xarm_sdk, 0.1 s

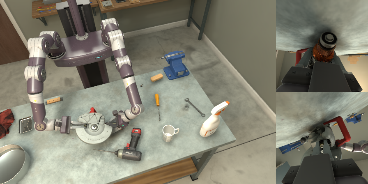R 561 -119 984, 18 93 -32, -92 27 28, 13. L 591 24 934, -7 -78 -62, 98 -18 11, 62. Base. Camera 1210 42 2007, -60 16 -78, 30 95 -3
right.set_servo_cartesian([560.9, -118.5, 984.1, 139.1, 64.8, -144.5])
right.set_gripper_position(119)
left.set_servo_cartesian([590.6, 24.4, 933.6, 170.1, 50.8, 72.0])
left.set_gripper_position(557)
base.move(0.0, 0.0, 0.0)

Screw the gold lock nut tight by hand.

right.set_servo_cartesian([560.6, -118.6, 984.0, 116.9, 45.2, -170.7])
right.set_gripper_position(0)
left.set_servo_cartesian([590.7, 24.0, 933.3, 170.0, 50.7, 71.9])
left.set_gripper_position(466)
